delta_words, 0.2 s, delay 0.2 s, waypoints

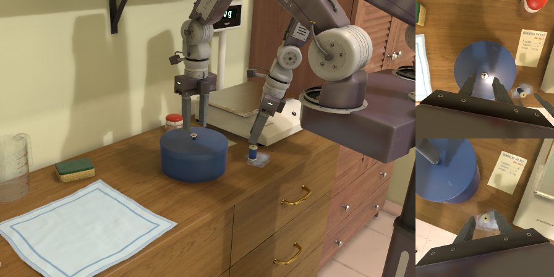R 159 522 1203, -29 95 5, 16 0 99, 52. L -20 468 1145, 0 100 0, 79 0 61, 44. Camera 605, 1 41 91, 100 -4 0

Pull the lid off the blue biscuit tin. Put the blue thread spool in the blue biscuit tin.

R down 35 L down 26 tipaway 0
